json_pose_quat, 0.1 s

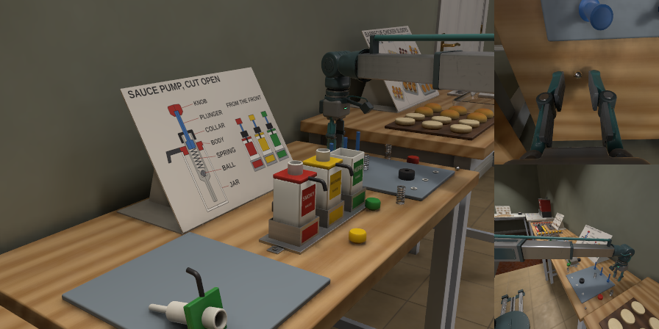R 892 -323 32, 0 0 -100, 1 100 0, 30. Base. Camera 225 993 425, 57 -77 -29, -80 -59 -1
{"arm": {"position": [0.892, -0.323, 0.032], "rotation": [0.000, 0.005, 1.000, -0.001], "gripper": 0.030}, "base": [0.000, 0.000, 0.000]}

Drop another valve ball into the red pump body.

{"arm": {"position": [0.893, -0.323, 0.019], "rotation": [0.000, 0.009, 1.000, -0.001]}}
